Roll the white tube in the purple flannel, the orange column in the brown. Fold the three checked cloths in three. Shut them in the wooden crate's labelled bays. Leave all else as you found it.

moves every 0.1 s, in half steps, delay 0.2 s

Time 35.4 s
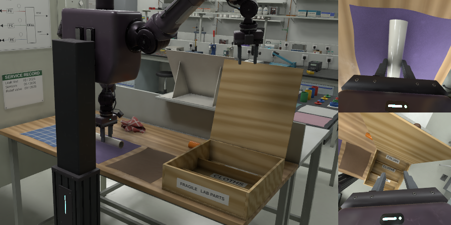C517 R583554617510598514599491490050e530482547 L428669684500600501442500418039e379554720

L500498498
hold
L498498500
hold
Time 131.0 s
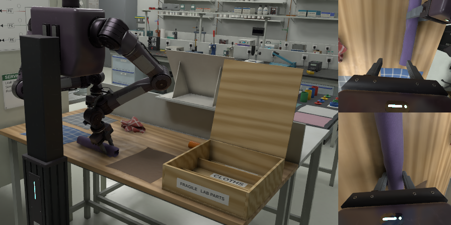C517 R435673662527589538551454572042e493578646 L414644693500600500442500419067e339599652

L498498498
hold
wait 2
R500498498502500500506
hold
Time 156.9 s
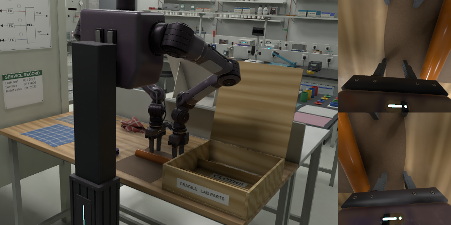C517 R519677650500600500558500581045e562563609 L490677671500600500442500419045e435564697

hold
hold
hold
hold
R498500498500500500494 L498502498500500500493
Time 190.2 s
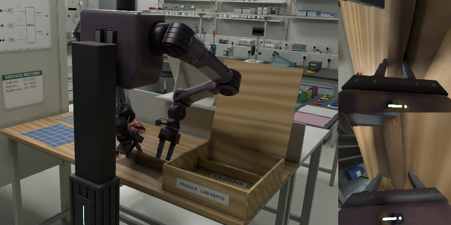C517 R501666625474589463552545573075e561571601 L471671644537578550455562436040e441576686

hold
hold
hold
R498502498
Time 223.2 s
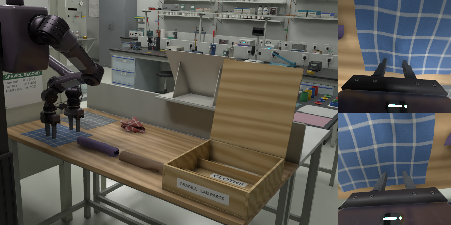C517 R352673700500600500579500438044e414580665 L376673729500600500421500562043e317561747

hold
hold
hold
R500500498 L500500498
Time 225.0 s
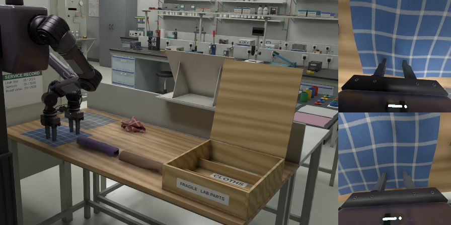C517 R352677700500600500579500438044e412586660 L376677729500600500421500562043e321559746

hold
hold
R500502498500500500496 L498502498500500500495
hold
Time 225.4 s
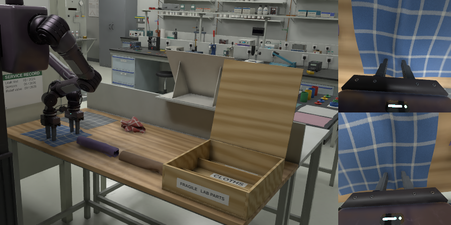C517 R352677700500600500579500438037e412586659 L376677729500600500421500562037e321559746

hold
hold
hold
hold
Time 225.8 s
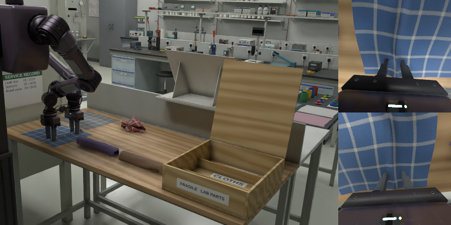C517 R352677700500600500579500438038e412586659 L376677729500600500421500562033e321559746

R500502498500500500494 L498502498500500500495
hold
hold
hold
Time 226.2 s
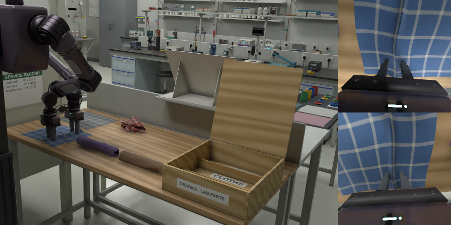C517 R352677700500600500579500438028e412586659 L376677729500600500421500562033e321559746

hold
hold
hold
hold
R500502496500500500496 L498502500500500500495
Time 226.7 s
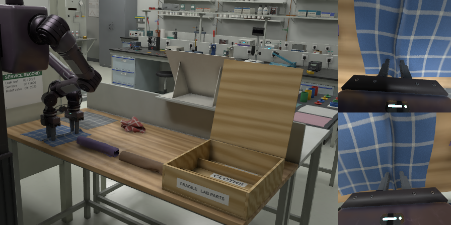C517 R352677700500600500579500438028e412586659 L376677729500600500421500562028e321559746

hold
hold
hold
R500502498500500500494 L500502498500500500495
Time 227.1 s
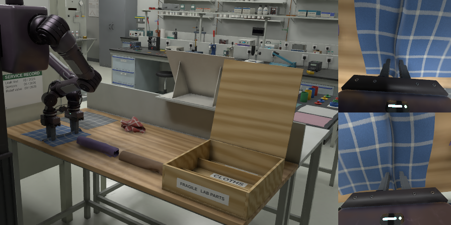C517 R352677700500600500579500438024e412586659 L376677729500600500421500562023e321559746

hold
hold
R500502498500500500495 L498502498500500500495
hold
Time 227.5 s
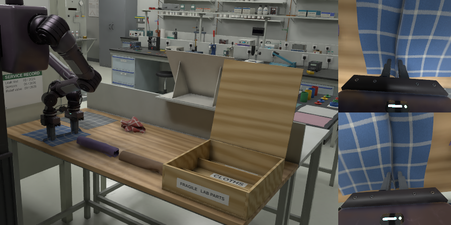C517 R352677700500600500579500438018e412586659 L376677729500600500421500562018e321559746

R500502498500500500496 L498502500500500500496
hold
R500502498500500500497 L500502498500500500497
hold
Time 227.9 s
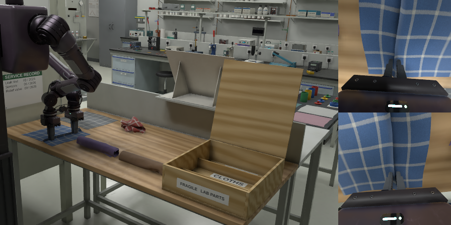C517 R352677700500600500579500438009e412586659 L376677729500600500421500562010e321559746

R500502496500500500504 L500502498
R500502496500500500497 L500502498500500500497
hold
hold
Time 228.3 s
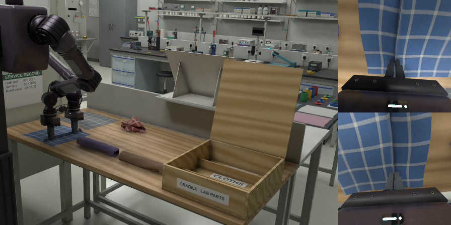C517 R352677700500600500579500438004e412586659 L375677729500600500421500562002e321559746

hold
hold
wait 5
R500494496 L500494498
R502486496 L500486498
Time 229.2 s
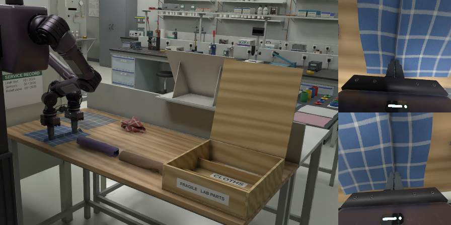C517 R352677700500600500579500438002e412586659 L375677729500600500421500562002e321559746

R502470500500498500500 L498470504502498500500
R502456500500494500500 L494456506502494500500
R502446500500488500500 L489446509500488500500
R504440502500484500500 L487440513500484500500
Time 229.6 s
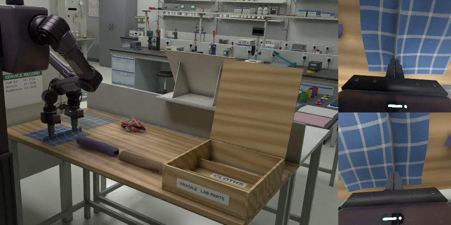C517 R353672700500600500580500439002e413586659 L375672730500600500421500561002e320557747

R506438504500482500500e518464533 L485436515500482500500
R508438503500482500500e523450542 L487436513500482502500
R512442501498480500500e525442542 L489442511500480502500
R516446499498478500500e527438538 L489446509500478500500
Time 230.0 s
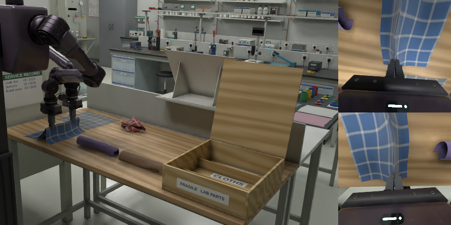C517 R354659701500600501586501449002e416581663 L372659733501600500414500550002e313551752

R518450497500476500500e528440530 L491450507500478500500
R520452496500476500500e526446522 L491454507500476502500
R524454496500476500500e527448516 L494456506500474502500
R526456496500474500500e527450510 L494454504500474500500
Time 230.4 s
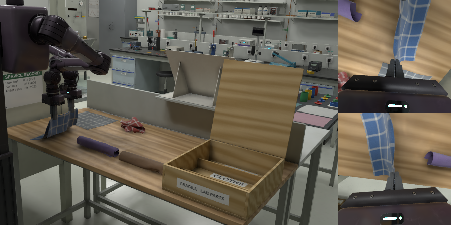C517 R357647701500600500594500465002e422569670 L370647736500600500407500535002e308545755

R526456496500474500500e525446510 L496454502500476500500
R526458496500474500500e525442508 L496456500500476500500
R528460496500476500500e528440504 L498458498500474500500
R531462494500476500500e528438500 L502462494500474500500e504474502
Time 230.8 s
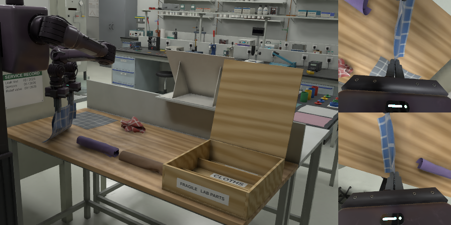C517 R363638701500600501599500484002e428557673 L369637737500600500401500517002e304541756

R535464493498474500500e528438496 L503466490500476502500e514464501
R536466495500474500500e527438492 L505468490500476500500e514464501
R539468493500474500500e529440486 L505470488500474500500e512468499
R539468493500474500500e525440484 L505470486500474500500e514464499
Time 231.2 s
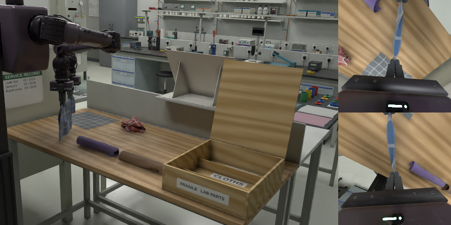C517 R370630700500600500600500503002e434543673 L369629736500600500400500497002e304535757

R539470493500476500500e523440482 L505470486500474502500e518464497
R539472493500476500500e522442478 L507470484500474500500e514474497
R539472493500474500500e522454474 L509470483500476500500e514476497
R539472493498474500500e522468472 L509472485500476500500e516472495
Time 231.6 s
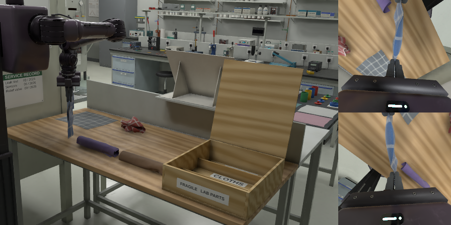C517 R379623699500600500597500523002e440530670 L371623734500600500403500477002e306527757

R539470493500476500500e524472468 L509472485500474500500e517466493
R541472493500476500500e520462467 L509472483500474500500e519466491
R541472493500474500500e514452469 L509472483500476500500e517474491
R541472491500474500500e515460465 L509474481500476500500e517476493
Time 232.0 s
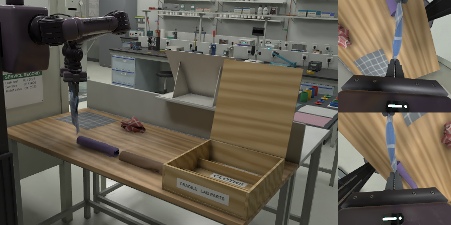C517 R387617698500600500591500541002e445521663 L373617731500600500409500459002e309521756

R541470491500476500500 L514472477500474500500e523474490
R545470491500476500500 L518468475500474500500e525476488
R549470488500474498500 L522468470500476500500e525474488
R551470486500474498500 L525468466500476500500e533470482
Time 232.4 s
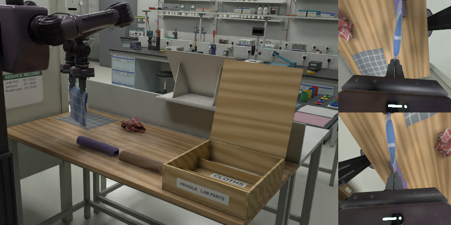C517 R397610697499600500581500558002e449512655 L376611727500600500419500442002e313514754

R551470486500474500500 L527468466500474500500e533476482
R551472488500476500500 L527470464500474500500e531484484
R545474489500478500500 L524474468500478500500e531482482
R537478491500482500500 L520478473500482500500e528476480
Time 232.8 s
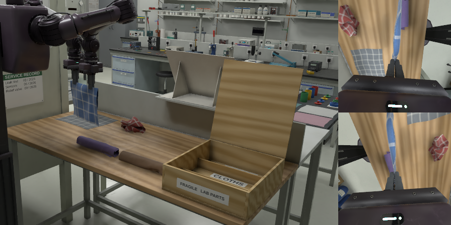C517 R409604694500600500568500573002e453508644 L382604720500600500432500427002e319508750

R527486494500486498500 L513484481498486500500e519480483
R514490495498492498500 L507490488498492500500e511494493
L500496496500496500500
R498498502500498500500
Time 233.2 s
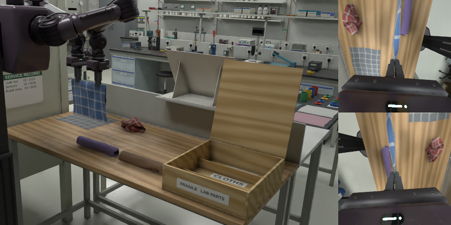C517 R417600692500600500559500581002e455506635 L386600714500600500441500419002e325504746

R496498500
R496498498
L496498498
hold
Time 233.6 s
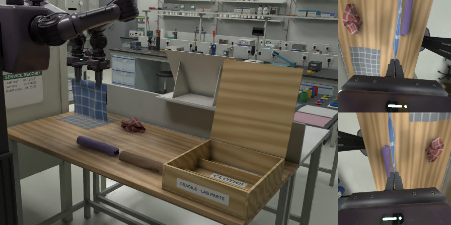C517 R417600692500600500558500582002e455505635 L386600714500600500442500418002e325504746

R496498500
hold
hold
hold
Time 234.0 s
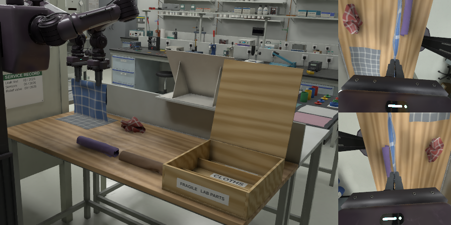C517 R417600692500600500558500582002e455505635 L386600714500600500442500418002e325504746

hold
hold
hold
hold
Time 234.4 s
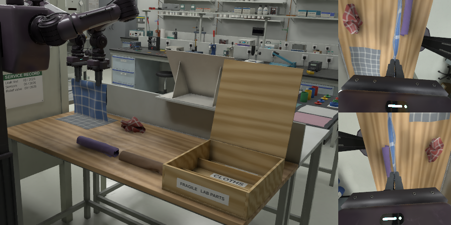C517 R417600693500600500558500582002e455505635 L386600714500600500442500418002e325504746

hold
hold
hold
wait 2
B500498500
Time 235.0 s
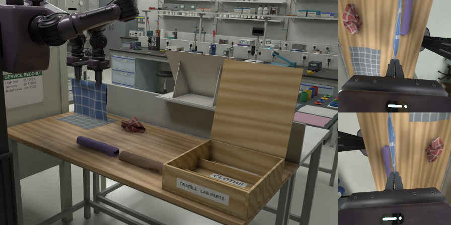C517 R417600692500600500558500582002e455505635 L386600714500600500442500418002e325504746

B500494500
B499489500
B499485500
L502498494 B499481500
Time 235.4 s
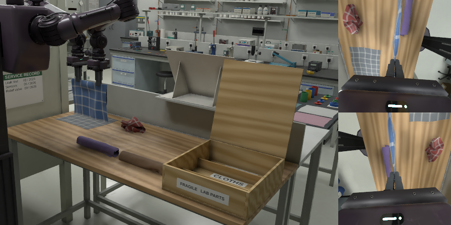C517 R417600692500600500558500582002e456505634 L387600714500600500442500418002e326504745

B499477500
B498473500
B498470500
B498466500
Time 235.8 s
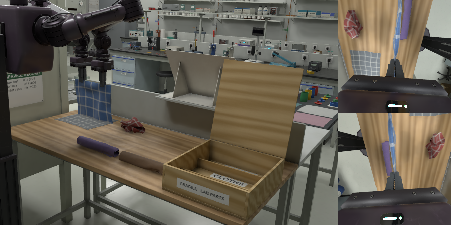C517 R424600687500600500558500582002e462505629 L393600709500600500442500418002e332504740

B498463500
B498459500
B497456499
B497453499
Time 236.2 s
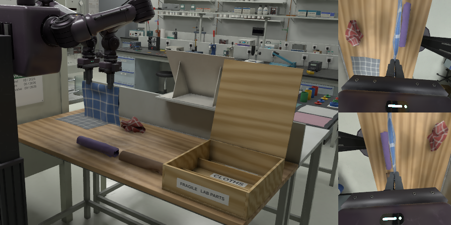C517 R435600678500600500558500582002e474505620 L405600699500600500442500418002e344504731

B497450500
B497448500
B497446500
B497444500
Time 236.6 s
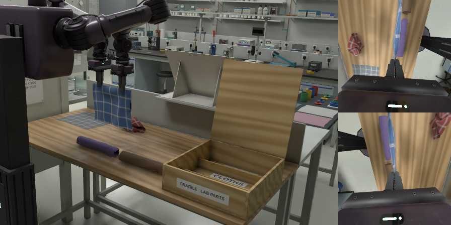C517 R452600664500600500558500582002e490505606 L421600686500600500442500419002e360504718

B497442500
B497441500
B496439500
B496438499
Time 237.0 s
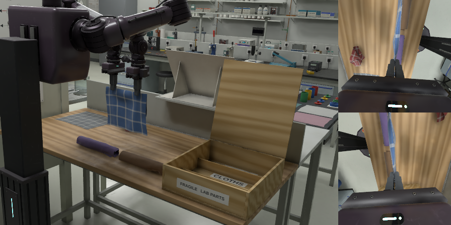C517 R471600649500600500558500582002e509505591 L441600670500600500442500419002e380504702

B496438499
B497438500
B496438500
B496438500
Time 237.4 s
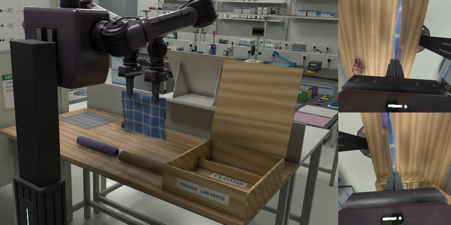C517 R493600631500600500558500582002e531505573 L462600653500600500442500419002e401504685

B496439500
B497439500
B497441500
B497442500
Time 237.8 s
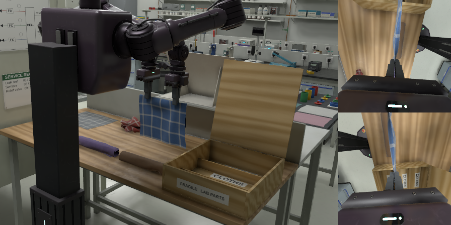C517 R514600614500600500558500582002e552505556 L484600636500600500442500419002e422504668

B497444499
B497446500
B497449500
B497451500
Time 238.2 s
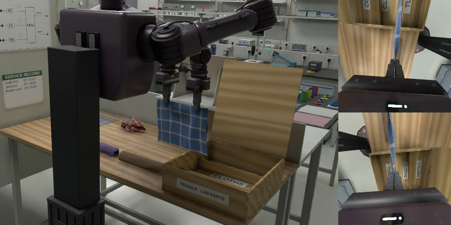C517 R535600597500600500558500581002e572505540 L504600619500600500442500419002e443504651

B497453500
B497456500
B498460499
B498463499
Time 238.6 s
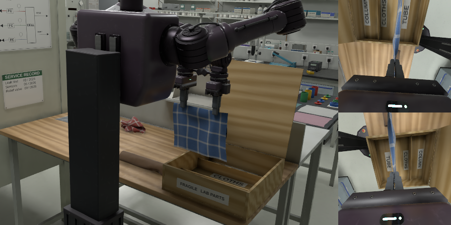C517 R552600583500600500558500581002e589505526 L521600605500600500442500419002e460504637

B498466500
B498470501
B498474500
B499478500
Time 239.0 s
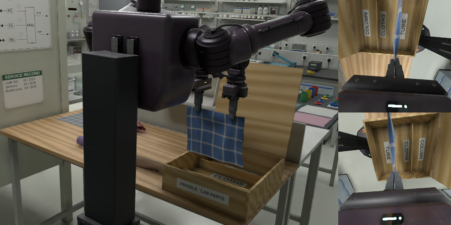C517 R565600573500600500558500581002e603505515 L535600595500600500442500419002e473504627

B499482500
B499487500
B499491500
B500494500
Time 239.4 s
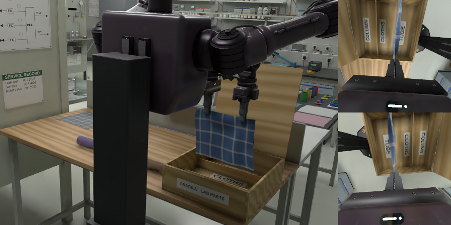C517 R573600566500600500558500581002e610505509 L542600588500600500442500419002e481504620

hold
hold
hold
hold
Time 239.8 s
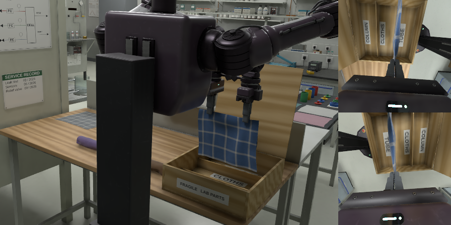C517 R575600565500600500558500581002e613505507 L544600586500600500442500419002e483504619

hold
hold
hold
hold
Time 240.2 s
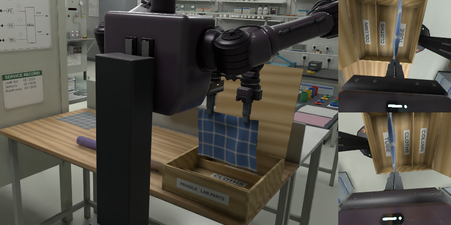C517 R575600565500600500558500581002e613505507 L544600587500600500442500419002e483504619

hold
R496506500 L496506500
R496516500 L496516502
R494530502 L494530502
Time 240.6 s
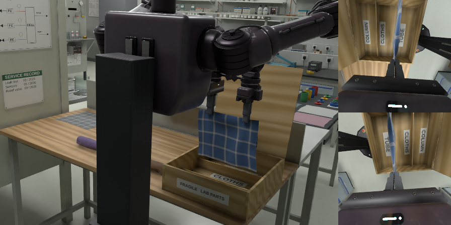C517 R575600565500600500558500581002e613505507 L544600587500600500442500419002e483504619

R494542504 L494544504
R496554506 L494556506
R494562506 L494562506
R494564504 L492564503
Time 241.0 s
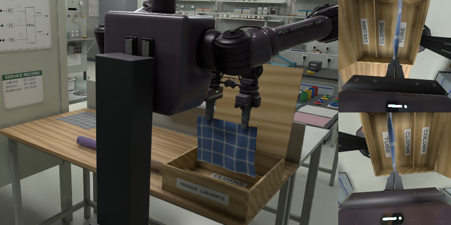C517 R574608565500600500558500581002e613509510 L544608587500600500442500419002e484507619

R494562504e496528530 L492562503500498498500e510532501
R494554504 L494554504
R496546502 L496546502
R498538502 L498538502
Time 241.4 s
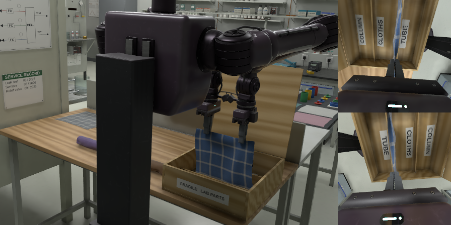C517 R573622567500600500558500581002e613516516 L543622589500600500442500418002e487515620

R502532504 L500532504
R505528508 L505528508
R509524513 L509524515
R511520517 L509520517
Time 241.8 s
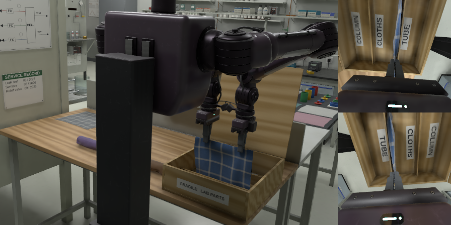C517 R574631568500600500558500581002e612521519 L543631589500600500442500418002e488521620

R509520517 L509520517
R509520517 L511520517
R511520517 L511520517
R511518517 L509520517
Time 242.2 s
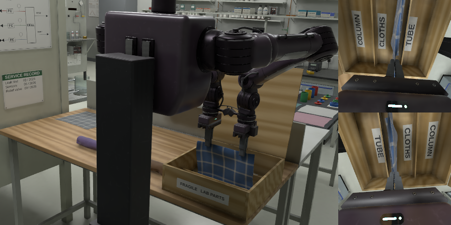C517 R577636572500600500558500581002e611524521 L546636593500600500442500418002e490524620

R511520517e497528508 L511520517
R509520517e497532508 L511520517
R511520517e493522514 L511520517
R511520517e491514515 L509520517
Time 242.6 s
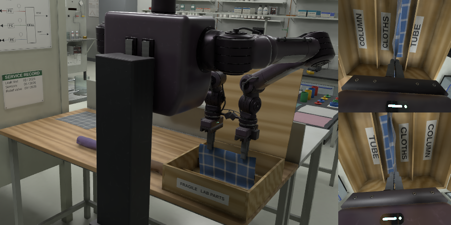C517 R580641576500600500558500581002e611528523 L549641597500600500442500418002e492528619

R509520515 L509520517
R509520517 L509520517
R511520517 L511520517
R511520517 L511520517
